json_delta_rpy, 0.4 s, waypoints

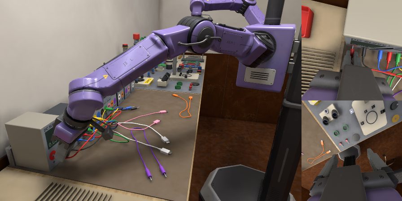R 446 -143 260, 0 0 -100, 0 -100 0, 94. L 444 800 53, 45 15 -88, 31 -95 0, 10. Base. Camera -35 1086 412, 50 -78 -37, -84 -54 0

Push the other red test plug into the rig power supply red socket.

{"right": {"position": {"x": 0.4, "y": 0.3, "z": -0.2}}, "left": {"position": {"x": 21.1, "y": 7.3, "z": -0.1}, "rotation": {"roll": 0.1, "pitch": -0.1, "yaw": 0.0}, "grip": 0.01}}
